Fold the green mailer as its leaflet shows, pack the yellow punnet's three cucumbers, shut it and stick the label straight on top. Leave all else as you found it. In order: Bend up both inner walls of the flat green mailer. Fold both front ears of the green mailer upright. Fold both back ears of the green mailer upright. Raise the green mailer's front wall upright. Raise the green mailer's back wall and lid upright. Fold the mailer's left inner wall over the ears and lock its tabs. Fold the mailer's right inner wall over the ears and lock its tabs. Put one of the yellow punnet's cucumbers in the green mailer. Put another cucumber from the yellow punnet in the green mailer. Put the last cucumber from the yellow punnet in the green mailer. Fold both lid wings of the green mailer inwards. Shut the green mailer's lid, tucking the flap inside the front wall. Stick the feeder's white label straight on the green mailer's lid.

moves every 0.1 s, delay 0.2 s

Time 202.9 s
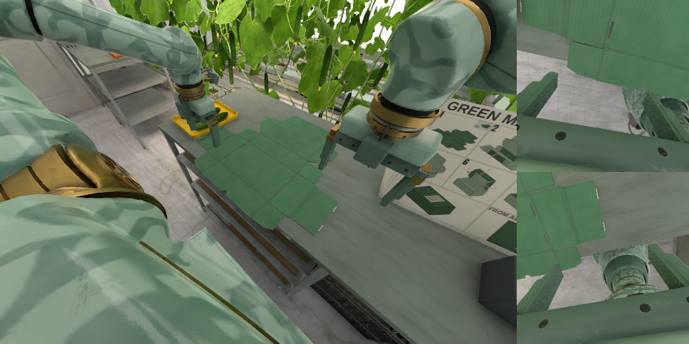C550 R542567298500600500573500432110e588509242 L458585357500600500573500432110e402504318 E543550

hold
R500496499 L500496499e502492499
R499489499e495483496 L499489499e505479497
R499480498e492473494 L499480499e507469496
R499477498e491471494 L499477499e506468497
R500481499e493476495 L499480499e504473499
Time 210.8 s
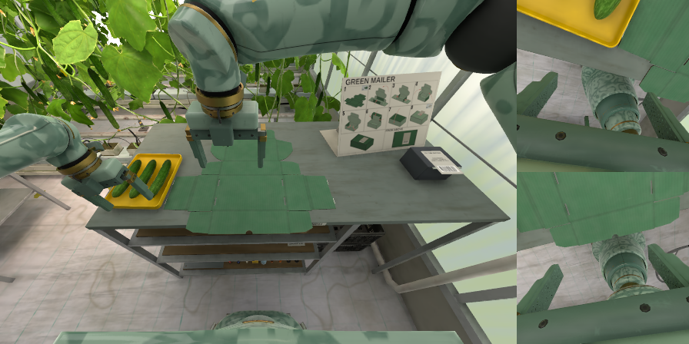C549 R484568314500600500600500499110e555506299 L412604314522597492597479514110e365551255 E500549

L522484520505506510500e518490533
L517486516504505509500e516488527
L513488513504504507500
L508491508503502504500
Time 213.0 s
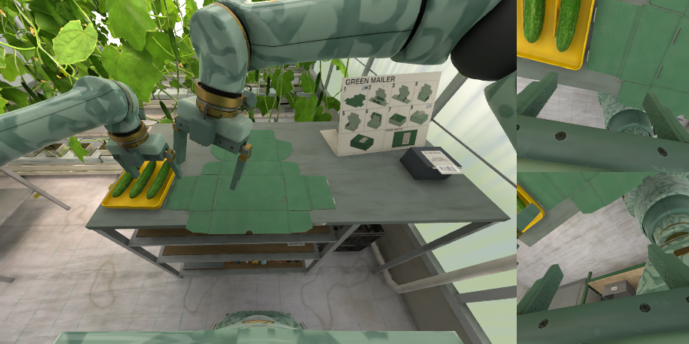C549 R471565305467592477588521457110e560509301 L428594328500600500600500500110e377546278 E500549

R470467499466536517500e513509503
R472463508461539516500e516509502
R476461518456540516500e516510502
R481459529452541516500e517512502
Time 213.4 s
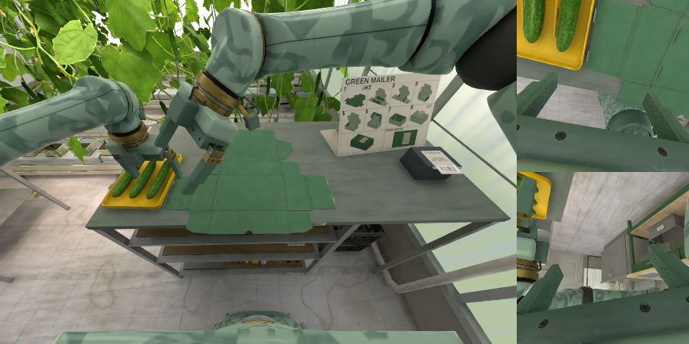C549 R458555302434568467553511416110e564511301 L428594328500600500600500500110e377546277 E500549

R488461541448543515500e517511501
R497467552444543515500e517512501 Le500501500
R507476562441544516500
R518488568439544516500
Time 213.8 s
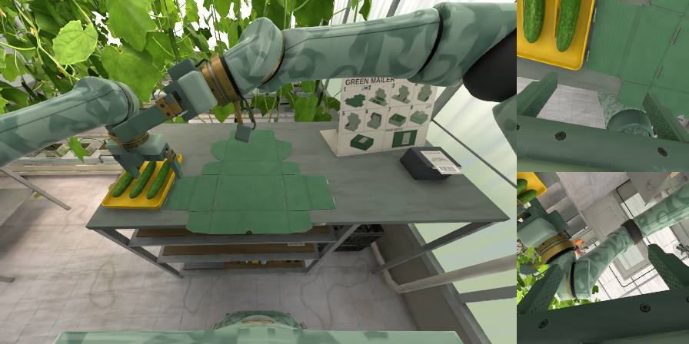C549 R450539313407532482502456410110e570515302 L428595328500600500600500500110e377546278 E500549

R529501570438544517500
R539515568438545517500
R548530562438545517500
R555543552440545516500
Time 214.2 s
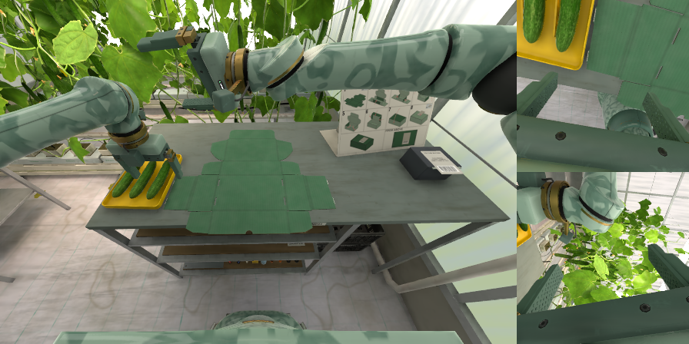C549 R456533340404512525483403484110e577520302 L428595328500600500600500500110e377546277 E500549

R561554540442546515500e516510497
R565562526444547514500
R566561511450545512500
R567555499456542509500e519518495
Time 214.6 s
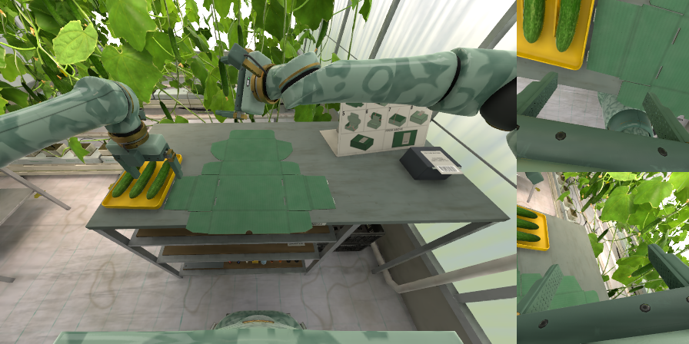C549 R478549362429533563523427564110e584525301 L428595328500600500600500500110e377546277 E500549

R567548489461539506500e523524493
R565544480464535504500e522526492
R561539473467532502500e522524490
R556533468470528500500e522522488
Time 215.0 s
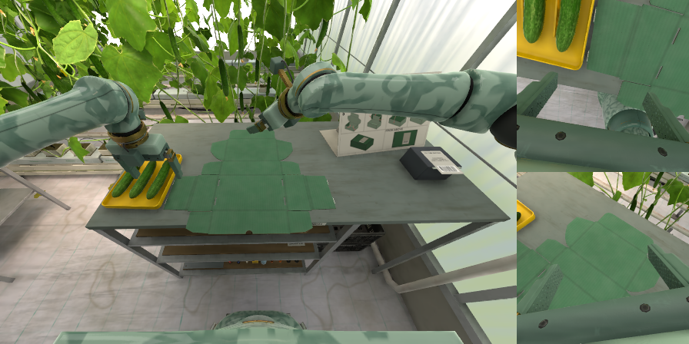C549 R505572363461567563573480566110e593532299 L428595328500600500600500500110e377546277 E500549

R551528465472524498500e518520489
R547523464475521496500e516518489
R542518465478518496500e516516488
R538514467481515496500e514513488
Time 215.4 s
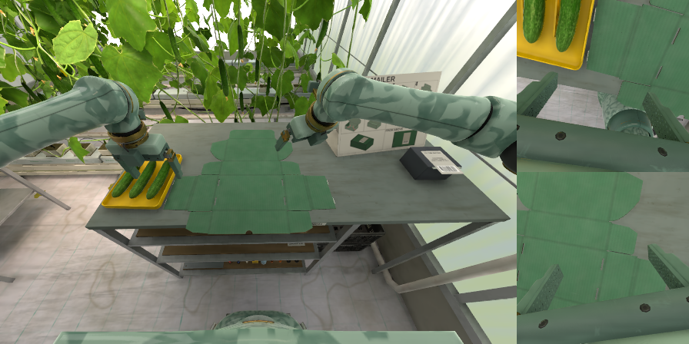C549 R528586351482590540594504534110e602541294 L428595328500600500600500500110e377546277 E500549

R534510470483512495500e511511490
R530507474486509495500e511509490
R526505478489508496500e509508491
R521503482491506497500e508507492
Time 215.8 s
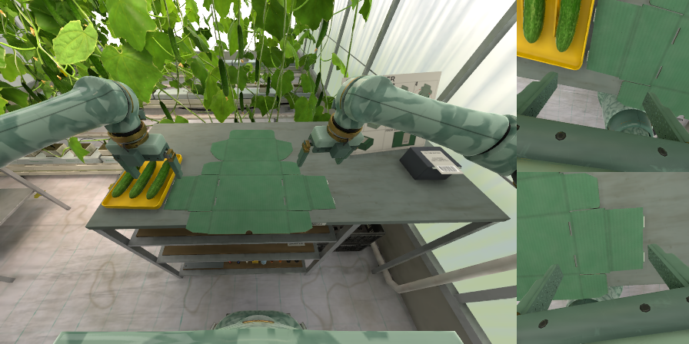C549 R544593338493598516599505511110e608547289 L428595328500600500600500500110e377546278 E500549

R516502485493504497500e506504494
R512502488494503497500e504504496
R508500493496502498500e503502497
R504500496
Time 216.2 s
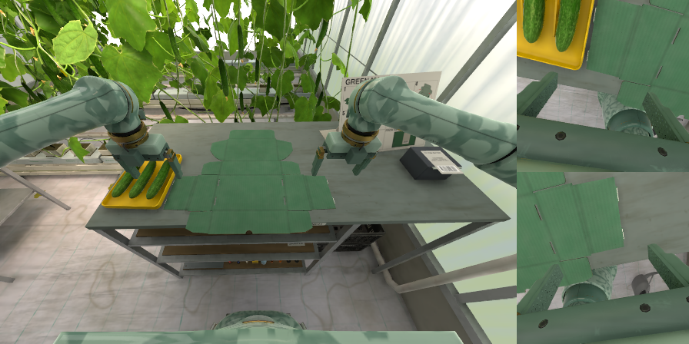C549 R553594330498600503600502502110e612550285 L428594328500600500600500500110e377546278 E500549

hold
hold
hold
R492505502500492500460 L508504501500508500460
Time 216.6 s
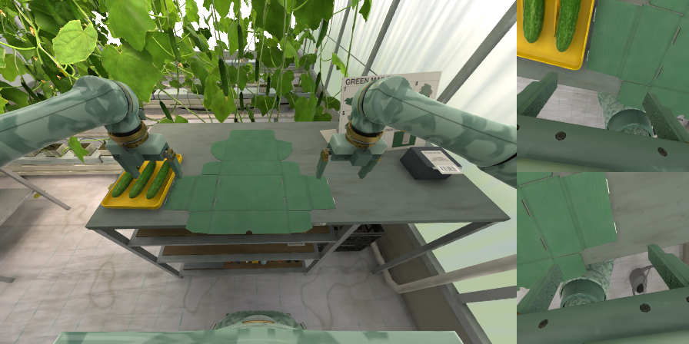C549 R555594328500600500600500500110e613550284 L428594328500600500600500500110e377546277 E500549

R484509503501484501460 L516509503501516499460
R479512504501480501460 L521512504501520499460
R479511505501480501480 L520512504501520499480
R480511504501480501500 L520511504501520499500
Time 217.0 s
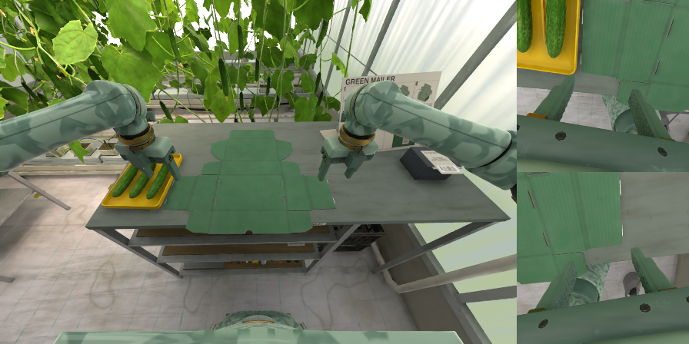C549 R551597329499600501599501515059e610552286 L432597329501600501599499486059e378548279 E500549

R480512504501480501500 L520512504501521499500
R480512504502481501500e485518506 L520511504501520499500
R479512503501480502500e484519505 L520512504501520499500
R479511503501480502500e484517505 L520511504502520499500
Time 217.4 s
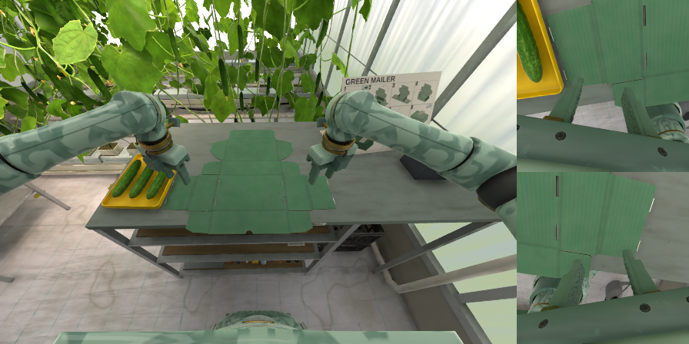C549 R543602331498600501590502543050e604558290 L440602331503600501590498457050e383553283 E500549

R480511504502480501500e483515505 L520511504502520499500
R480511504502480501500e483515504 L520512504501520499500
R480511504501480501500e482515504 L520512504501520499500
R480512504501480501500 L520511503501520499500
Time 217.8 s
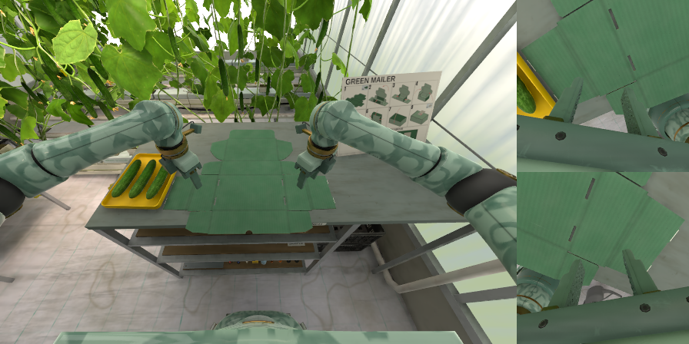C549 R534607333495600502574502567050e597565292 L448607333505600502575498433050e388558287 E500549

R480512504501480501500 L520511504502520499500
R480511504501480501500 L520511504502520499500
R480511503501480501500 L520512504501520499500
R480511503502480501500 L520511504501520499500
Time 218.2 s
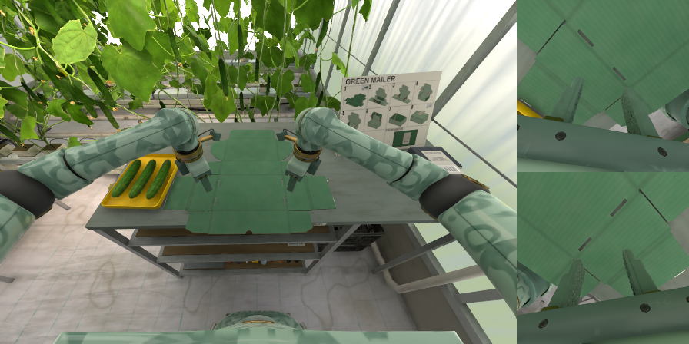C549 R526612334493600501552502586050e590571294 L457612334507600502552498415050e395563290 E500549

R479512504502480501500 L520511504501520499500
R480512504501480501500 L520511504501520499500
R480511504501481501500 L519512504502520499500
R482511503501482501500 L518512504502518499500
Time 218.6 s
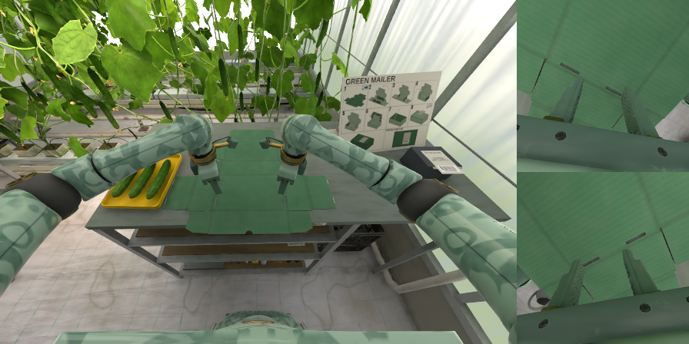C549 R517617336491600501525501597050e582575295 L465617336509600501525498403050e402568293 E500549

R485512503501485501500e482511497 L515512503501515499500
R491514501501491501500 L510513501501509500500
R496515500 L504514500501504500500
R500515499 L500515499
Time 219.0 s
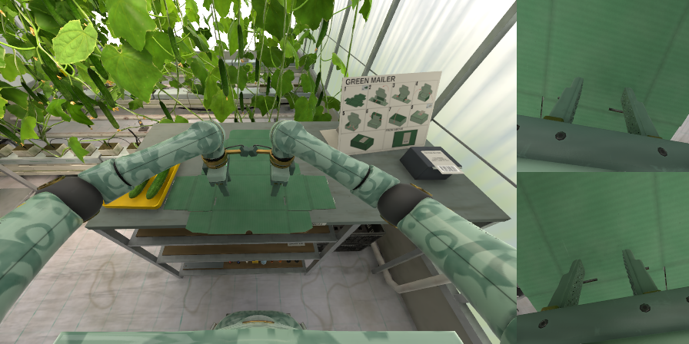C549 R510622338490599499501501600050e574579295 L472623338510599500501500400050e409572294 E500549

R501513500 L500513500
R506509500500500500500 L505508500
R510503499 L511502500
R515503499 L514502500
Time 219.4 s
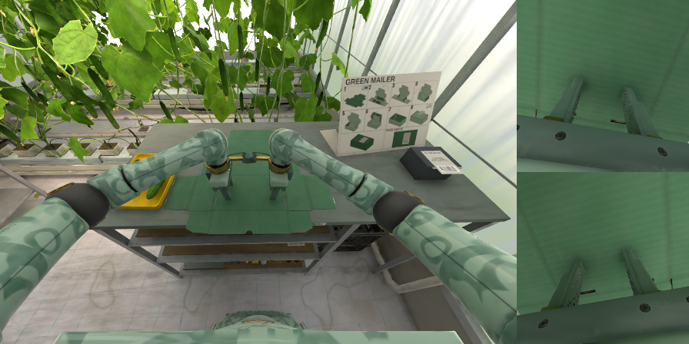C549 R510628338489599500500500600050e572583293 L472629338510599500500500400050e410576293 E500549

R516503500 L515502500
R516503500 L515502500
R516502500500501499460 L513500500500498500460
R516492500500505499460 L503490500500494500460
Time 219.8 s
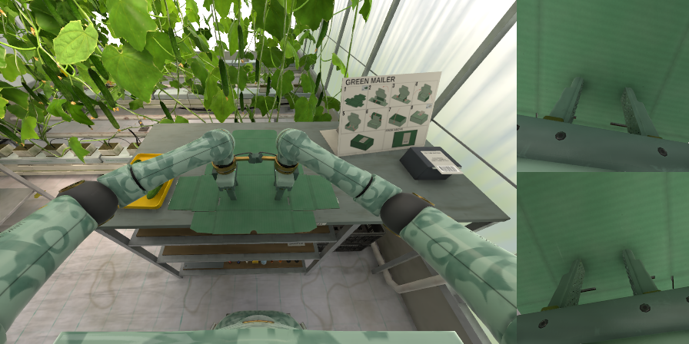C549 R515628338489599500500500600050e576583292 L478629338510600500499500400050e414576294 E500549

R518481500500512498464 L490480500500488500460
R525476500500523498500 L472477500500476501486
R535481499499533497500 L458482498499466503500e469486494
R542485500498539496500 L452485499498461504500e467485491
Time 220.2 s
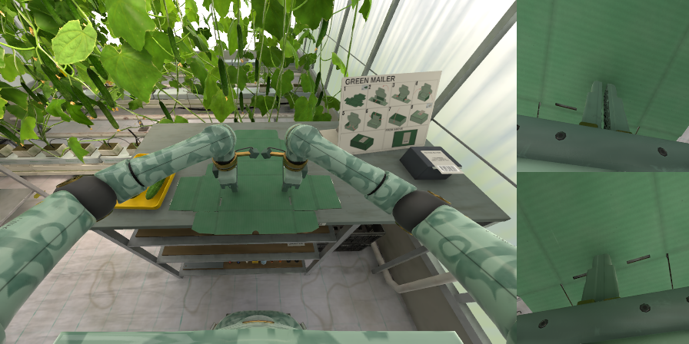C549 R522623338491600501512500599000e581581291 L476624338509600501512499401000e414574295 E500549

R543486500497540496500 L452486500497460504500
R543485500497540496500 L451485500497460503500
R539486500498537496500 L455487499498463503500
R525491499499524497500 L470491499499475503500
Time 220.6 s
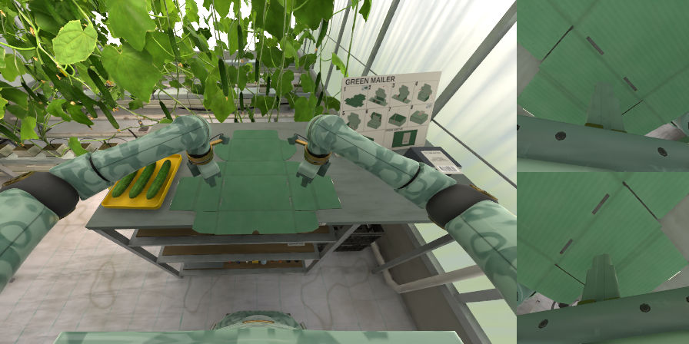C549 R539617338497600501562501578000e593574290 L457617338503600501562499422000e401567292 E500549

R509497499499509499500
hold
hold
R519503501500520500500e511501492 L478503499500480499500
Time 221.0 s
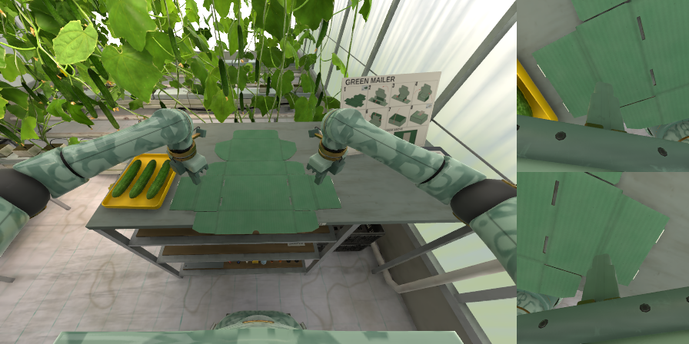C549 R547614338500600500582500557000e600568289 L447614338500600500582500443000e393562290 E500549

R538507501501539500500e522499484 L456507498500461499500
R546512501501543500500e525499480 L446512497500456499500
R540516501500535500500 L453516497500463500500
R532522501500521500500 L464523499500478500500
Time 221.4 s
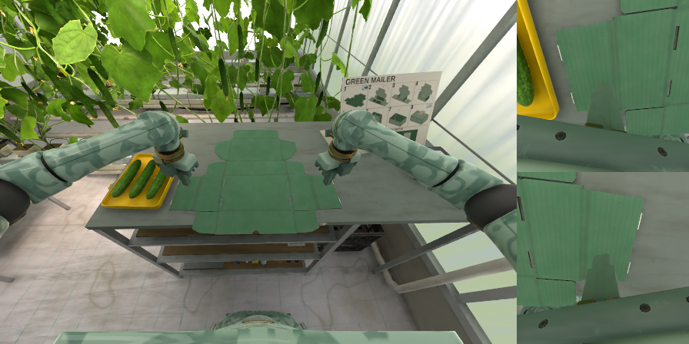C549 R557616338500600500597500526000e605568285 L436616337500600500597500474000e388561286 E500549

R523525500 L475526500500492500500
R517519499 L483520500
R513512499 L487512499
R507510499 L493510499
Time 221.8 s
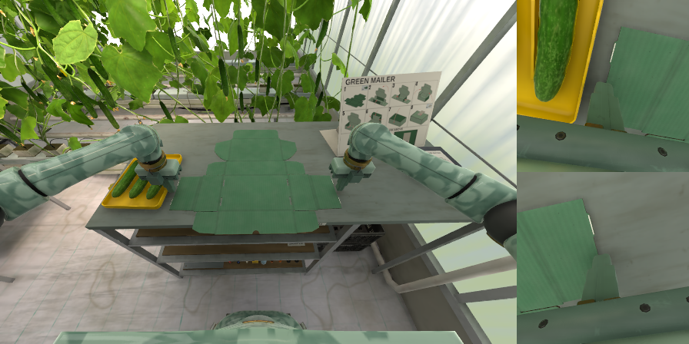C549 R569625339500600500600500501000e610570279 L422626337500600499600500502000e382563278 E500549

R502512500 L497512500
R500509500 L501509500
R499506500
hold
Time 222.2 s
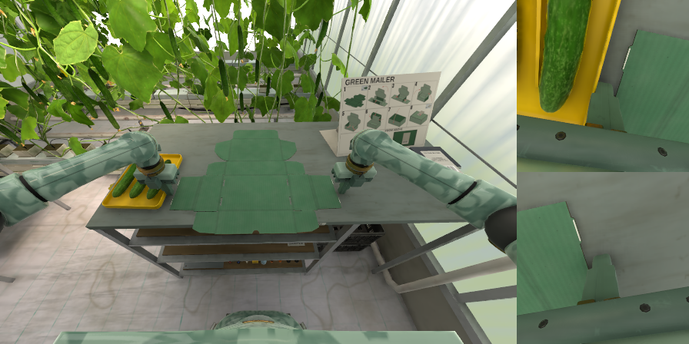C549 R572629340499600501600501501000e611572278 L419630338500600500600500501000e381565278 E500549

hold
R492504500 L507504500
R486502500 L513502500
R484501500 L514500500
R491499500 L508499501
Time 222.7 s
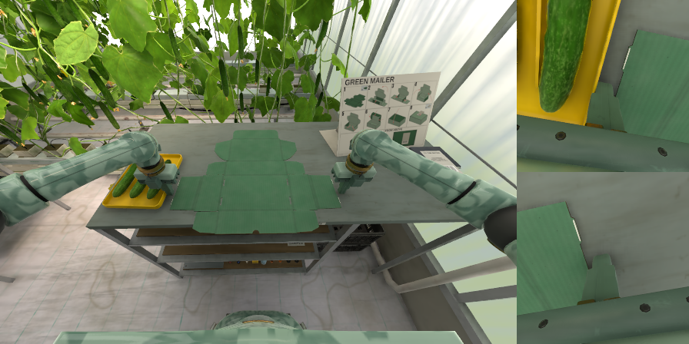C549 R572629340500600500600500501000e611572278 L419630338500600500600500501000e381565278 E500549

R494495500 L504495501
R494489500500500501500 L505489500
R491479499 L509479499
R487472499 L514471499
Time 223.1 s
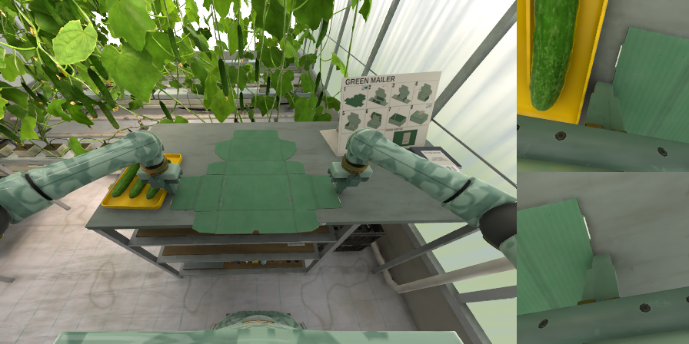C549 R569628339501600500600499501000e610572279 L422629337499600499600501501000e382565278 E500549

R481470499 L520470499
R475473499 L524473500
R471479499 L528479500
R475488500 L525488500
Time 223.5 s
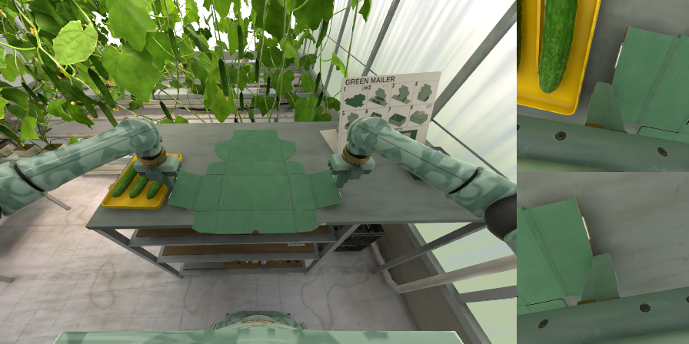C549 R566618339502600500600498501000e610567282 L425619337499600500600501501000e382560280 E500549

R497503500 L503503500
R523516500 L478516499
R533525496 L467525496
R529528490 L472528490
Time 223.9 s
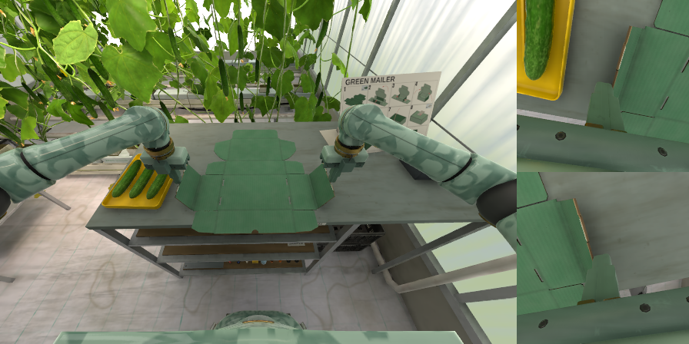C549 R559613339501600500600499501000e607564285 L432614337500600500600500501000e384558283 E500549

R516519472e519510474 L485520472
R504508454 L497509453
R495501445 L506501444
R489500447 L512501447
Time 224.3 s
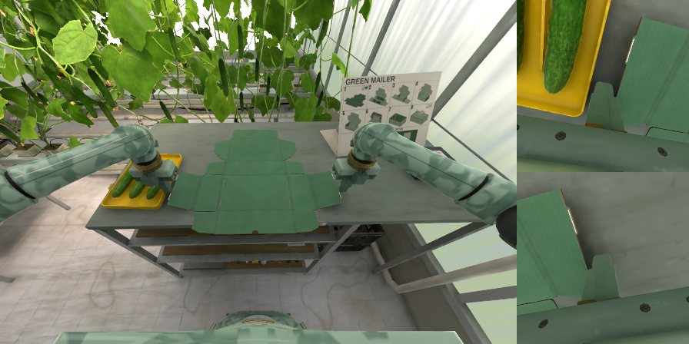C549 R570623334500600500600500501000e614569275 L421623332500600500600500501000e378561274 E500549

R472503462 L529503462
R456505478499500499500 L544504478499500501500
R451506491499500494500 L548505491499500507500
R460506497500500489500 L539506498500500511500
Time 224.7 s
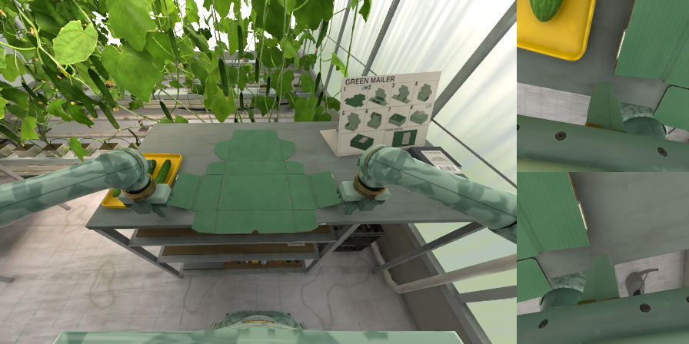C549 R565624315500600501600500501000e621568268 L426624313499600501600501501000e372561267 E500549

R476509500501500491500 L524509500500500509500
R490511499 L510511500
R498508498 L502508499
R500503499 L500503499
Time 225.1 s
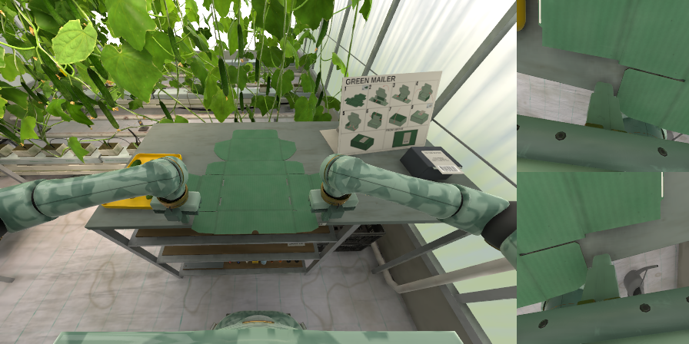C549 R549627312512599500599488501000e608572280 L442627310488599500599512501000e384565279 E500549

R500502499499500500500
hold
hold
R493502501 L506502501
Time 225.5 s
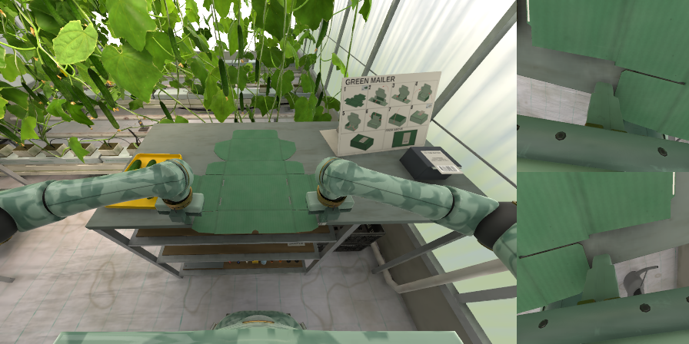C549 R549629312512599500599488501000e607573280 L443629311487599500599513501000e385566280 E500549

R487502502 L511501503
R488501502 L510501503
R494499502 L504499503
R495495501 L504495501
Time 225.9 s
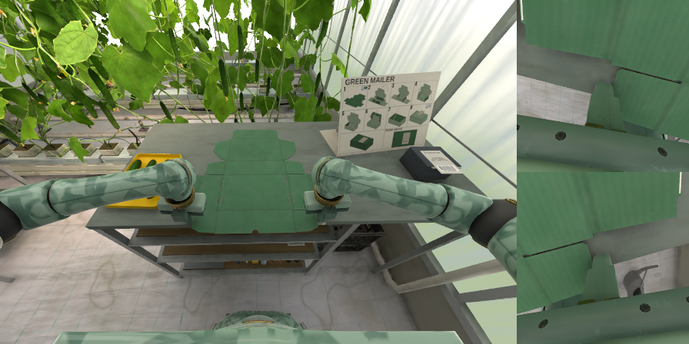C549 R547629312513599500599487501000e605573282 L445629311487599500599513501000e386567282 E500549

R494489500 L505489500
R491478499500500505500 L509478499500500495500
R488475499500500508500e504493500 L511475499500500492500
R497498499500500511500 L503498498500500490500
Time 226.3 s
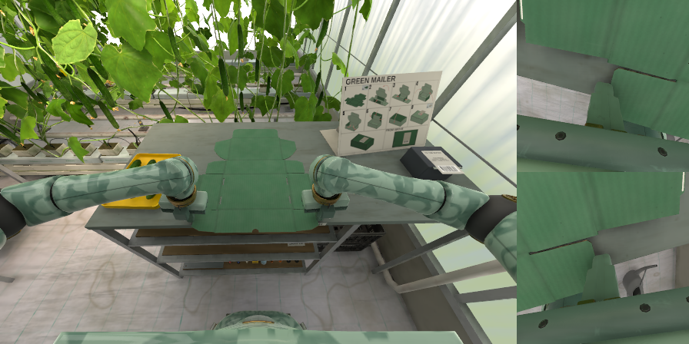C549 R546627312514599500599486501000e605572283 L445627311486599500599514501000e387565283 E500549

R510524499500500511500 L491524499500500489500
R508526499500500509500 L493525499500501491500
R497508500501500506500 L503507500501501494500
R489486500 L511486499
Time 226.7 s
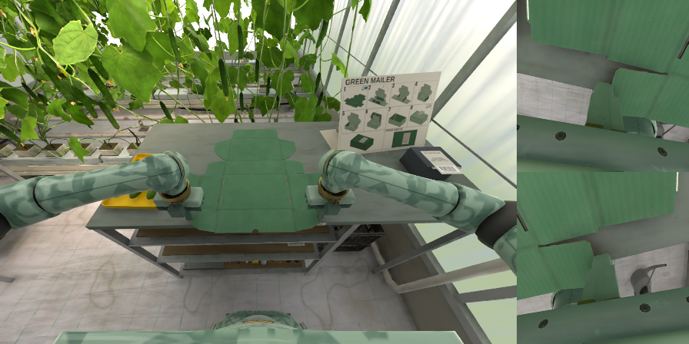C549 R546626313503600499600497501000e609574278 L445627312497600499600503502000e383566278 E500549

R483472499500500502500 L517472499500500498500
R473469499 L526469499500500498500
R465474499500500503500 L534475499500500497500
R459486499500500504500 L540486499499501496500e524502522
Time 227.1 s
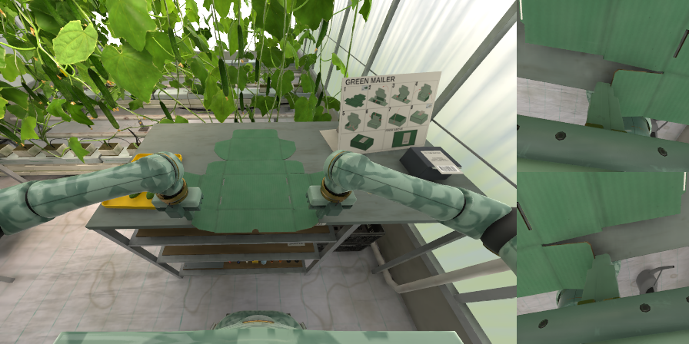C549 R544623313498600500600502501000e609573279 L447623312501600500600499501000e382565278 E500549

R458495500500500504500 L541495501500500496500
R461503499500500506500e475514510 L539504500500500494500
R463512499500500508500e478523502 L537513499500500492500
R469523499500501507500e481527496 L531523499500500493500
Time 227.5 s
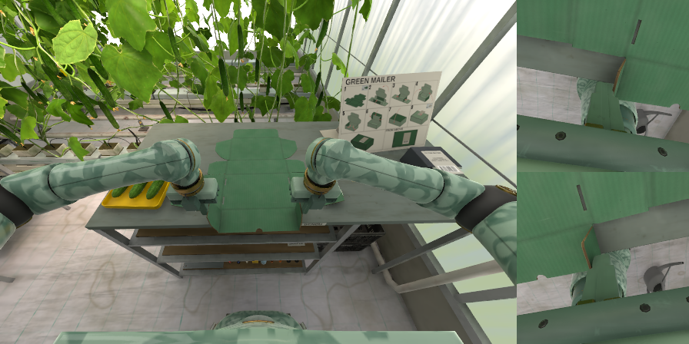C549 R529616312495600500600505501000e600571287 L462616312505600500600495501000e391564287 E500549

R477528500e483524494 L524528500
R487522499 L513523500
R494513499 L506514500501501499500
R498505499
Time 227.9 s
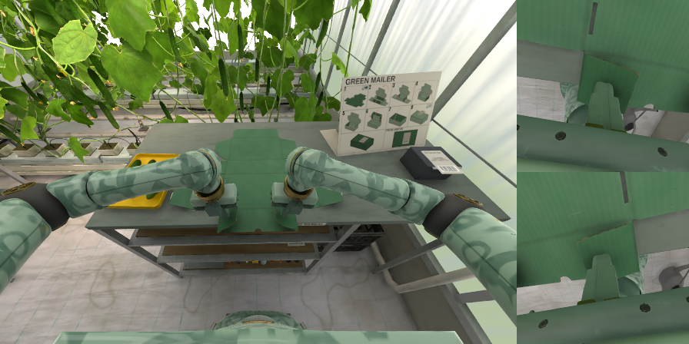C549 R516624312487599499599513500000e591580288 L475624312513599500599487502000e399572289 E500549

hold
hold
hold
hold
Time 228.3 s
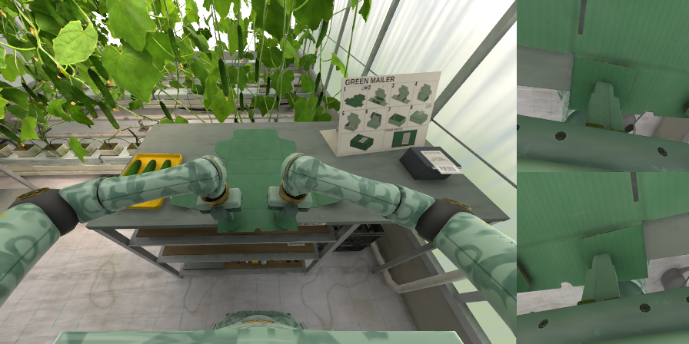C549 R515626313487599500599513501000e590582287 L476627312514599500599486501000e400574289 E500549

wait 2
R499500499 L500498500
R497481499500499501500 L502479500
R494460502 L504458502
R497455512 L503455512500499500500
R500466524 L499467524
R508484539e494490508 L492484539
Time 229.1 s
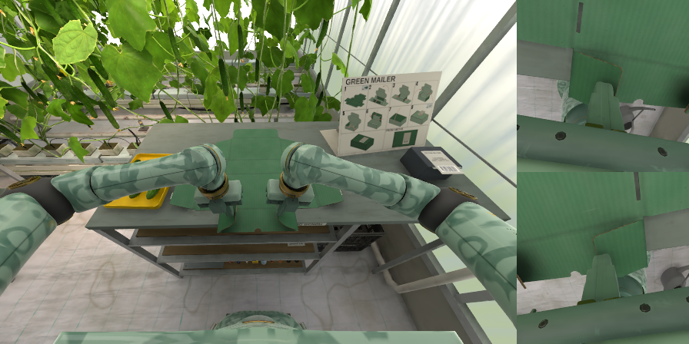C549 R513616313486599500599514502000e590577290 L477616313514599501599486501000e400569291 E500549

R515497548e494499503 L485496548
R525506548e499503499 L474504548500500501500
R533509544500501499500e504503497 L466508544
R538511542 L462510542
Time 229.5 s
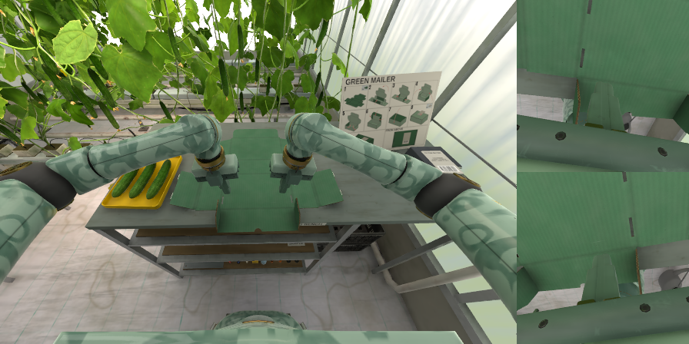C549 R517610329486599499599514501000e588571294 L473611329515599500599485501000e402563295 E500549

R539511542 L461510543
R539511543 L460510543
R538511541501500499500 L462510541501500502500
R534512537502500495500 L466512537502500505500
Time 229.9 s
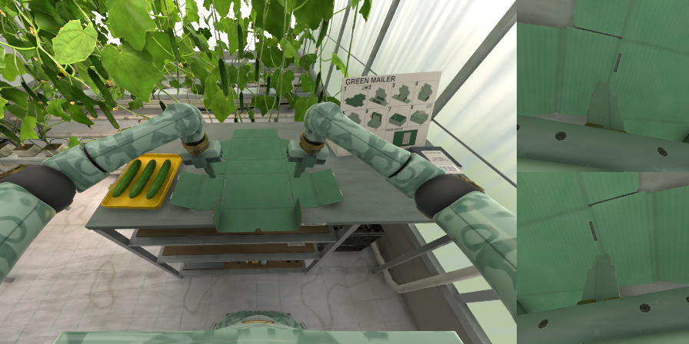C549 R532614347486599499599514500000e588571294 L458615346514599499599486501000e401564294 E500549

R529515530503500491500 L471514531503500509500
R522517523504499486500 L477517524505500514500
R517518517506499483500 L483518517506500517500
R511517511505500485500 L489517511505500515500
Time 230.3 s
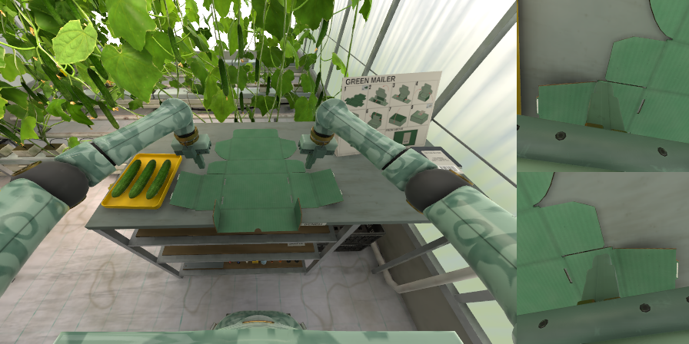C549 R545620361493600501600507501000e584570296 L445620361507600501600493501000e406564296 E500549

R506515506504500490500 L494514507503500510500
R502513503502500495500 L498513503502500506500
R501511501 L500511501
hold
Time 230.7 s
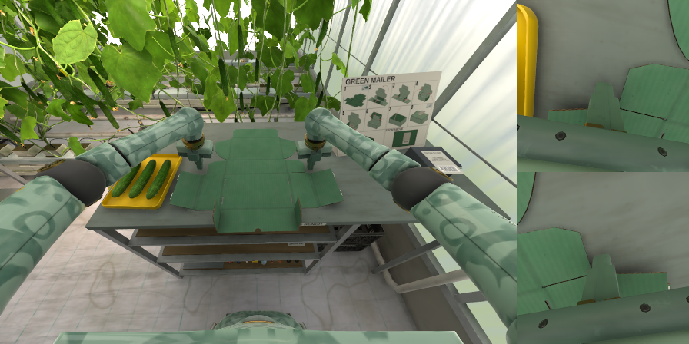C549 R549627366511599507599489501000e578571298 L441627365489599506599511501000e412565298 E500549

R500505499 L500502500
hold
hold
L500503500
L500504500
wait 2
R493503503500499499500 L511503500
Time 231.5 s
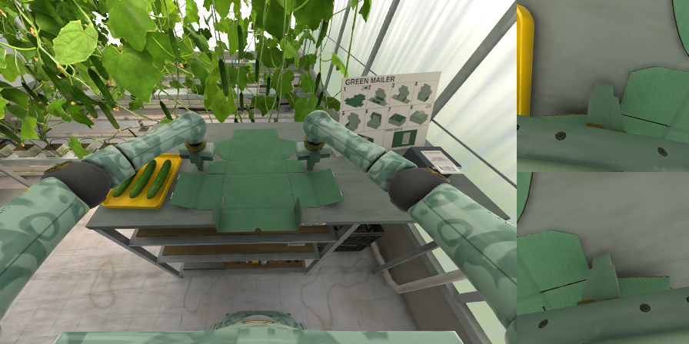C549 R549628367512599507599488501000e577571299 L441629366488599507599512501000e413567299 E500549

R487502506 L520502500500499500500
R487501507 L520501500
R495499504 L510499500
R497495502 L506495500
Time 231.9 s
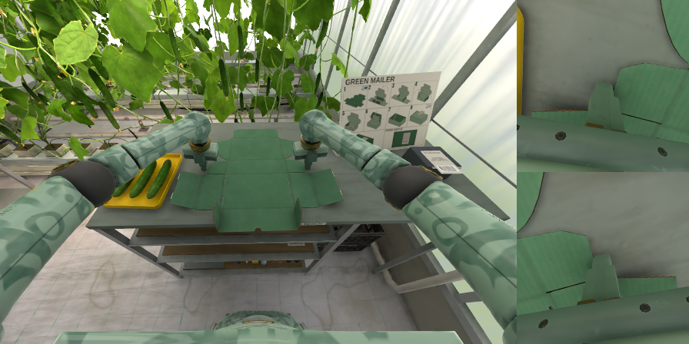C549 R547628368513599507599487502000e574571300 L445629365487599507599513502000e416567300 E500549

R496489500500500502500 L506489500
R491478499500500504500 L509478499500500495500
R489475499500500507500 L511475499500501492500
R497497499500499510500 L502497499500501490500
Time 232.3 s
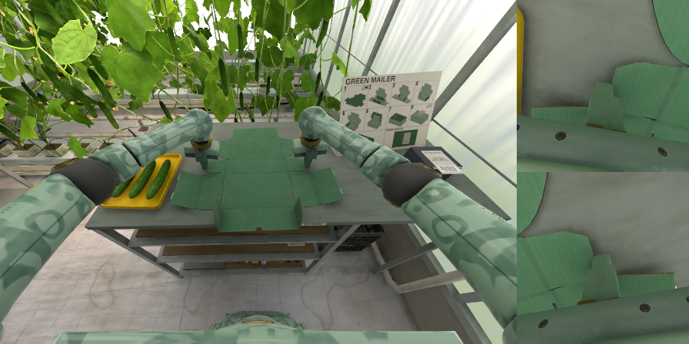C549 R547625368513599507599487502000e573569300 L446627365486599506599514503000e416566300 E500549

R510524499500500511500 L491524499500501490500
R507527499500500509500 L493527499500500492500
R497508500500500505500 L503508500500500495500
R488485499500500503500 L511485499501500497500
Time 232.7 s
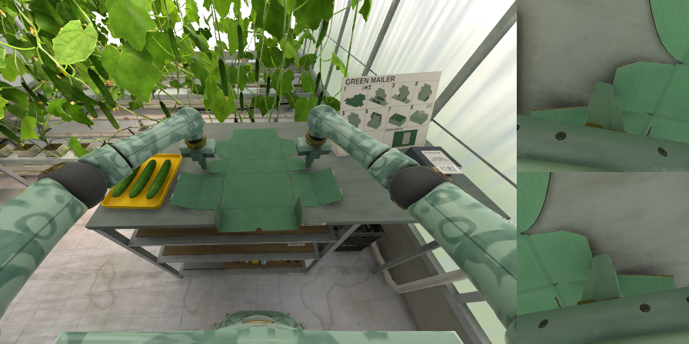C549 R548627368500600507600499502000e577570298 L445628365499600506600501502000e412566298 E500549

R484471499 L516471499501500498500
R474469499 L526468499500500498500
R466474499500500502500 L534474500
R460485499500500503500 L539485500500501497500
